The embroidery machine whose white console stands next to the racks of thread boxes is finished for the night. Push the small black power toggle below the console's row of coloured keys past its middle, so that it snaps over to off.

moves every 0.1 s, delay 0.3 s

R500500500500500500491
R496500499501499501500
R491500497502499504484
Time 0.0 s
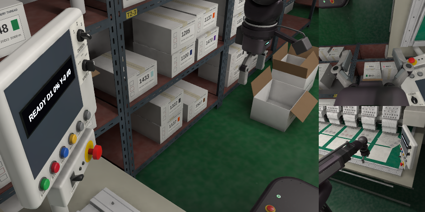C536 R547594404500600500438500421070e567545419

R483499493503498507500
R477499491504496509488
R470497488505495511500
R464496485506494514487
R460494484507494516500
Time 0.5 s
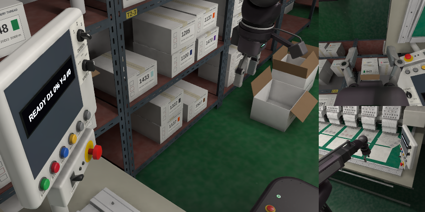C536 R541593402493600503440498420051e566545416

R459491483508494516487
R459489483508494516500
R459488483507494516487
R460486484507493517500
R460484484507493517488
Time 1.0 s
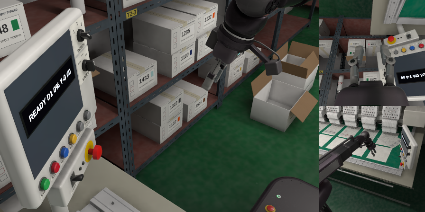C536 R522590394467593513450494413027e558545405

R460483483508494517500
R460481483508494516487
R459479483507493516500
R459478483507493516500
R460477484507494517500
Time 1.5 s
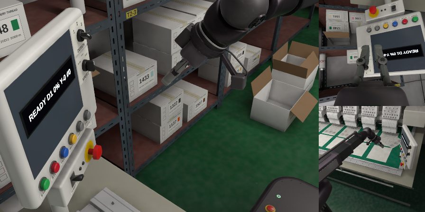C536 R500582384439577519463493407008e550545393

R460476483507494517500
R464477485507494515500
R469480487506495513500
R476483490504496510500
R483487493503497508500
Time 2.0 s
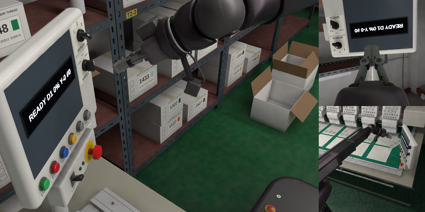C536 R478571375417553519476497403000e539545383

R490492496502498505500
hold
hold
hold
R500501500
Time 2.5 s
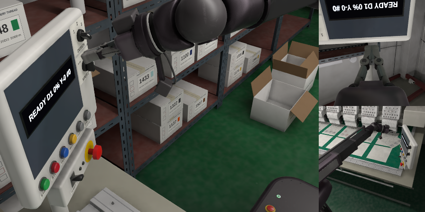C536 R468564371410539517482500402000e531545379

R500504500e500505499
R500509500e500509500
R500513500e500514500
R499518500e500518500
R499522500e499521500
R500525500e499523500
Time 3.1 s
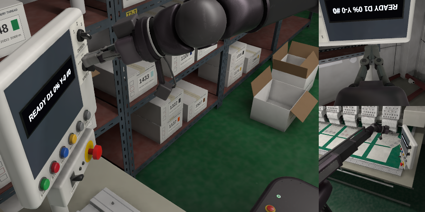C536 R468566371409539517482500402000e531547379

R500528501e499522500
R500528501e499522500
R500526500e499522500
R500526500e500522499
R500525500e500522500
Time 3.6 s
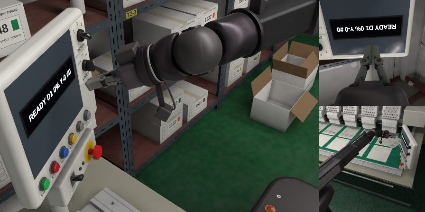C536 R468579371410540517482500402000e531558379

R500525500e500522500
R500525500e500522500
R500525500e500522500
R500525500e500522500
R500525500e500522500
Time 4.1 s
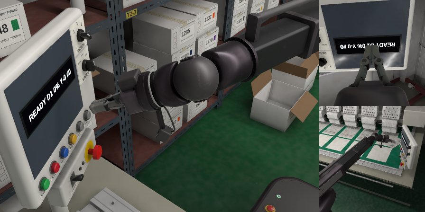C536 R468591371410541517482500402000e531570379

R500525501e500522500
R500525501e500522500
R500526500e499522500
R500526500e499522499
R500525500e500522499
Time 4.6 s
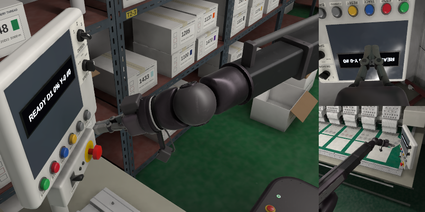C536 R468604371410540517482500402000e531583379

R500525500e500522500
R500525500e499522500
R500525500e500522500
R500525500e499522500
R500525500e499522500
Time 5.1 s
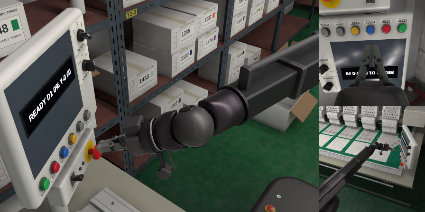C536 R468616371410541517482500402000e531595379

R500526500e499522500
R500524500e500522500
R500520501e501522500
R500515501e501518500
R500510500e500511499
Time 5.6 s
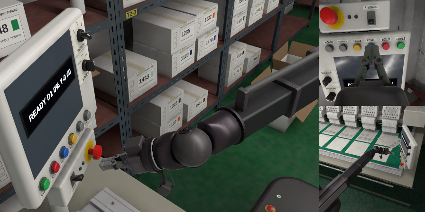C536 R468628371410541516482500402000e531608379

Re500505499
R500501500
hold
hold
R492501502
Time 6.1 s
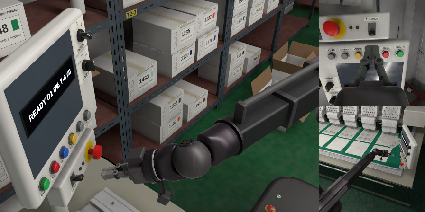C536 R468635371409539517482500402000e532616379

R483502503500501499500
R476503505
R475502505500500499500
R477501505
R481501504500500499500
R487503503500500498500
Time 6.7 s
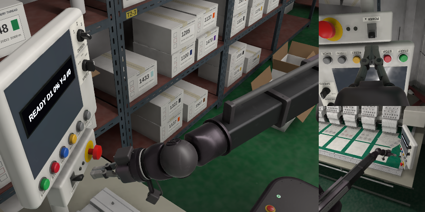C536 R461636372410540518481500402000e526616379

R492504502500500498500
R496506501499500496500
R498508500499500495500
R499510500499500494500
R500510500498500494500
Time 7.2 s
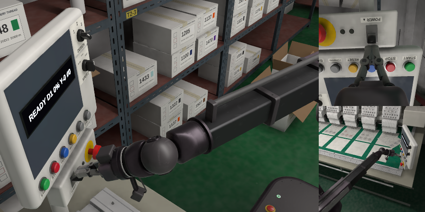C536 R453637374412543517481500402000e517616380

R499510500498500494500
R498508500499500495500
R499504500500500497500
hold
hold
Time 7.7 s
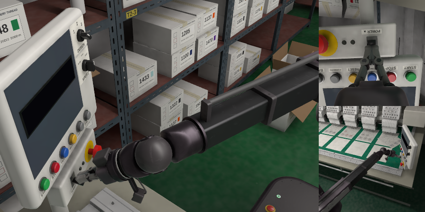C536 R453642374417553516481500402000e514616381

hold
R506499499
R514499498500500501515
R524498496
R531499494500500501540
R535499493500500500538
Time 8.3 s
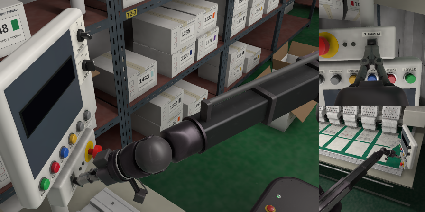C536 R454642373418554516481500402000e514616381

R537500493500500500540
R534500494500500500537
R529500495
R521500496
R514500497
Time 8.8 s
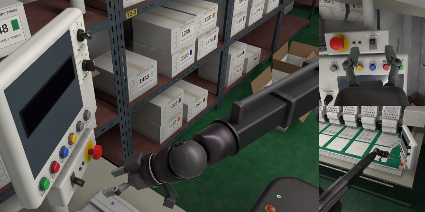C536 R472642370417553516481500402053e530616379

R507500498
hold
hold
hold
hold
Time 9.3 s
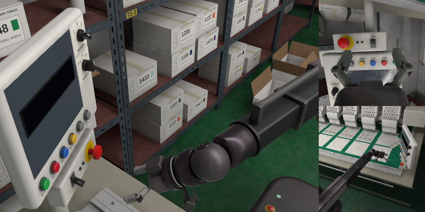C536 R481642368417553516481500402070e539616378

hold
hold
hold
hold
hold
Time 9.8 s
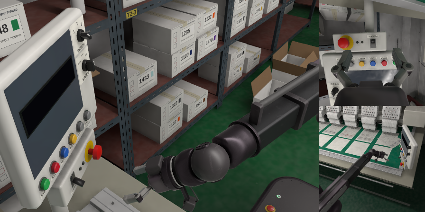C536 R481642368417553516481500402070e539616378

hold
hold
hold
hold
hold
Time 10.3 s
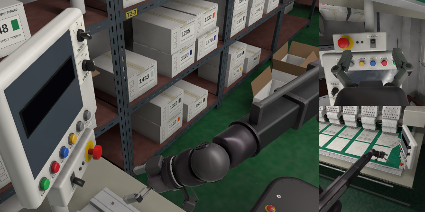C536 R481642368417553516481500402070e539616378

done
